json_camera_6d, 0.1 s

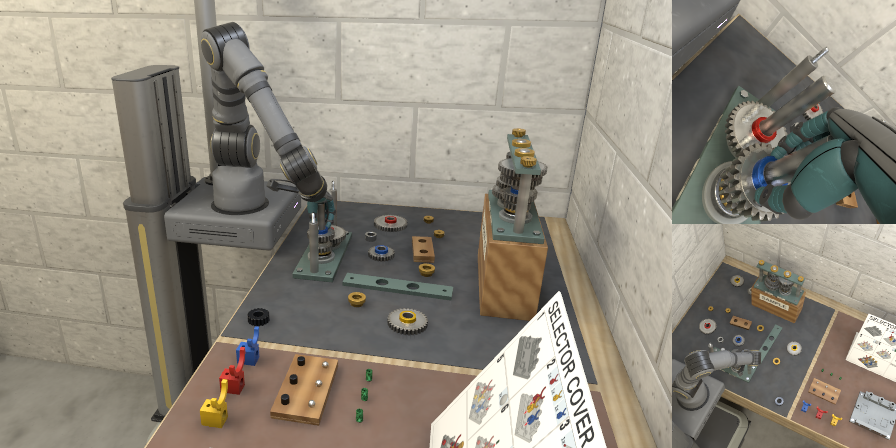R -36 6 1346, 0 91 41, 50 -36 79, 27, tips 13 18 105, 19 58 105, 5 58 105. Base. Camera 1478, 0 -91 -41
{"arm": {"position": [-0.036, 0.006, 1.346], "rotation": [-0.865, -0.208, 0.457, 0.502, -0.358, 0.787], "gripper": 0.027, "thumb": [0.013, 0.018, 0.105], "index": [0.019, 0.058, 0.105], "middle": [0.005, 0.058, 0.105]}, "base": [0.000, 0.000, 0.000]}

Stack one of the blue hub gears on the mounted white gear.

{"arm": {"position": [-0.036, 0.006, 1.345], "rotation": [-0.865, -0.207, 0.457, 0.501, -0.358, 0.787], "gripper": 0.028, "thumb": [0.014, 0.017, 0.105], "index": [0.019, 0.060, 0.105], "middle": [0.005, 0.059, 0.105]}, "base": [0.000, 0.000, 0.000]}
